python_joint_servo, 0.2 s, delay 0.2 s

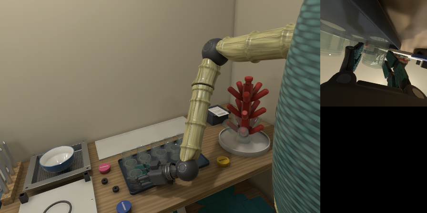R joints 83 13 38 108 -22 71 -47, 672 95 55, 82 45 -34, -48 88 0, 62. Torso joints 819. Camera 72 430 673, 70 -58 -42, -67 -74 -9
arm.servo_j([1.441, 0.230, 0.670, 1.886, -0.384, 1.241, -0.819])
arm.gripper.move(0.062)
torso.move(0.819)

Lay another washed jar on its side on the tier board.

arm.servo_j([1.441, 0.230, 0.670, 1.885, -0.385, 1.241, -0.818])
arm.gripper.move(0.041)
